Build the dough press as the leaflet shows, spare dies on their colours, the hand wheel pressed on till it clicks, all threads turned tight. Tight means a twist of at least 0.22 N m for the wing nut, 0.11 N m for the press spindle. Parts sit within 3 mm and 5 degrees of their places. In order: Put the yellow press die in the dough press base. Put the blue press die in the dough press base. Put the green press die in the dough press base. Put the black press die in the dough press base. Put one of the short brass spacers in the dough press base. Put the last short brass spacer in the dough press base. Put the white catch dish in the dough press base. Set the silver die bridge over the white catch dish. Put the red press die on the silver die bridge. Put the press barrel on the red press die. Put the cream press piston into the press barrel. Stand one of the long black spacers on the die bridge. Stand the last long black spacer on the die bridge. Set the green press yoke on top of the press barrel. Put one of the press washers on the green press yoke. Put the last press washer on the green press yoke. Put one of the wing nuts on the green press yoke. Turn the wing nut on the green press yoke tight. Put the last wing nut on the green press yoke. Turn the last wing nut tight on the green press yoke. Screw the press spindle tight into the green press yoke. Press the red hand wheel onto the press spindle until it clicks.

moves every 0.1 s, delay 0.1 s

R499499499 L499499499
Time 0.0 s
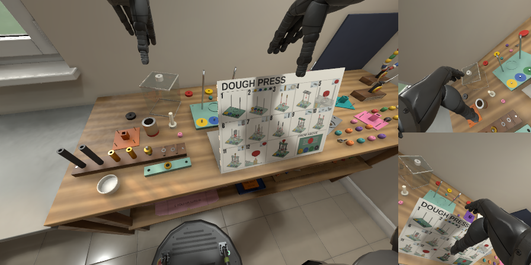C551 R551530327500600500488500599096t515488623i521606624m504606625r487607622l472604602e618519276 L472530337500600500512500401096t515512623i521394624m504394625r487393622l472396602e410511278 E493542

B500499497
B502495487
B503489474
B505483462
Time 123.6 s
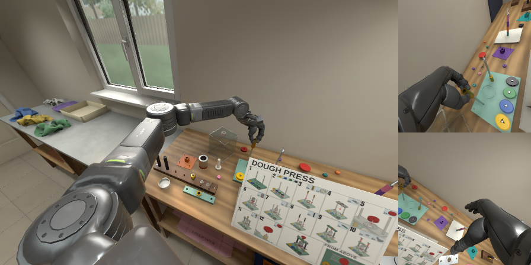C537 R631537311500600500542500591096t515488623i521606624m504606625r487607622l472604602e619527220 L571608375511598486410504457009t513466624i524445625m507440625r490457556l478458551e470559346 E540536

L499513501489500495500
L498513501489501495500
L498513501489501495500
L498515500490500495500
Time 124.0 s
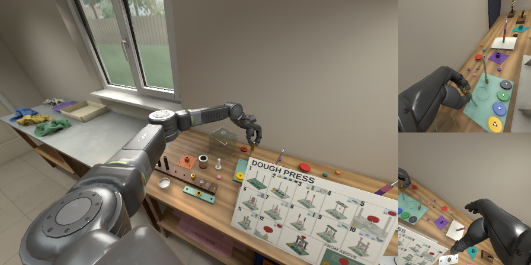C537 R631537311500600500542500591096t515488623i521606624m504606625r487607622l472604602e619527220 L571613375517594471410503457009t515466624i524444625m506441625r490457556l478458551e470566346 E540536

L499521500493500496500e504515497
L499528499496500498500e506515497
L499532499e507516496
L499534499
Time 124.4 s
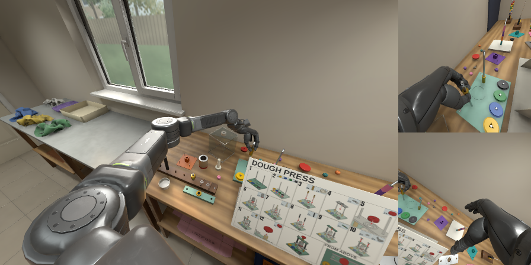C537 R631537311500600500542500591096t515488623i521606624m504606625r487607622l472604602e619527220 L571623375521591463410503457009t515466624i524444625m506441624r490457556l478458551e471572345 E540536

L499534499
L499534499
L499532499
L499530499
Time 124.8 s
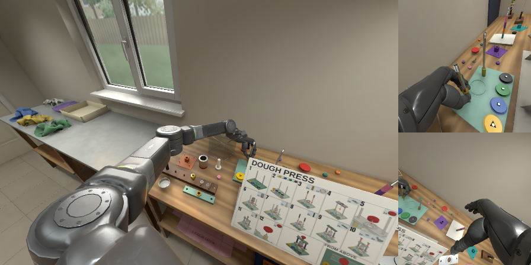C537 R631537311500600500542500591096t515488623i521606624m504606625r487607622l472604602e619527220 L571637376521590463410503457009t515466624i524444625m506441624r490457556l478458551e474579343 E540536

L499522499
L499514498
L499506499
hold
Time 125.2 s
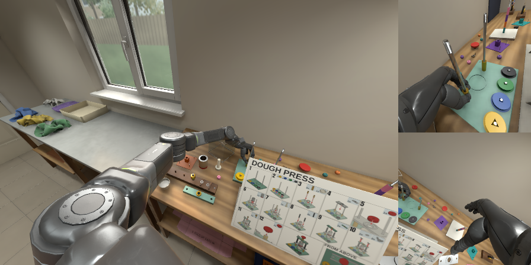C537 R631537311500600500542500591096t515488623i521606624m504606625r487607622l472604602e619527220 L571645375521591463410503457009t515466624i524444625m506441624r490457556l478458551e477585340 E540536

hold
hold
L499499499t501492498i499504499m500504499
Lt500499500i500501500m500501500
Lt500501500i500499500m500499500
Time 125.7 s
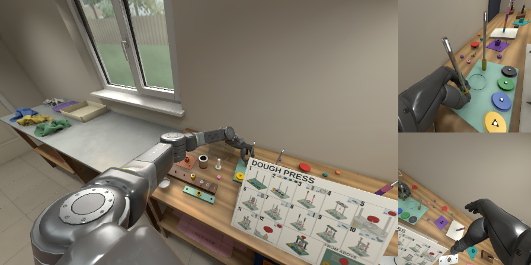C537 R631537311500600500542500591096t515488623i521606624m504606625r487607622l472604602e619527220 L571646376521591463410503457009t515466624i524444625m506441625r490457556l478458551e477585340 E540536

Lt500502500i500499500m500498500
Lt500502500i500498500m500498500
Lt500503500i500498500m500497500
Lt500508500i500488499m500490500r500500503l500501503
